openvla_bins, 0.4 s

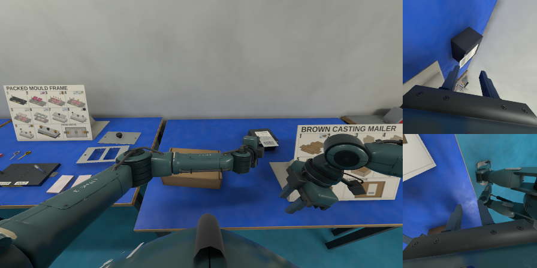R 255 203 400, -21 80 56, -8 56 -83, 35. L 239 47 580, 57 -18 80, -5 -98 -19, 46. Base. Head 2 40. Camera 545, 0 -76 -64

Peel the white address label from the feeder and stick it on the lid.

128 128 128 128 128 128 82 128 128 128 128 128 128 107 130 84 128 128 128
